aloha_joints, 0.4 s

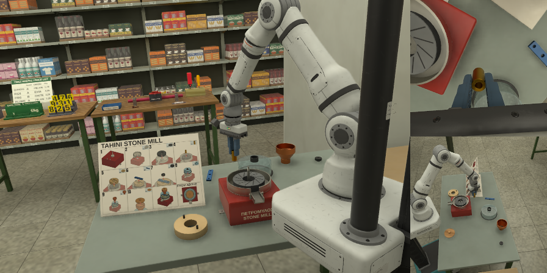R joints -4 35 111 1 34 -97, 559 35 180, 1 1 -100, 99 17 1, 19. Torso joints 589. Base. Camera -403 692 648, 83 -46 -32, -50 -86 -8
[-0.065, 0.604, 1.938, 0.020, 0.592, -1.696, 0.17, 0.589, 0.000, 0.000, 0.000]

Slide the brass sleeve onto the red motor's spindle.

[-0.129, 0.387, 2.196, 0.021, 0.556, -1.634, 0.00, 0.589, 0.000, 0.000, 0.000]
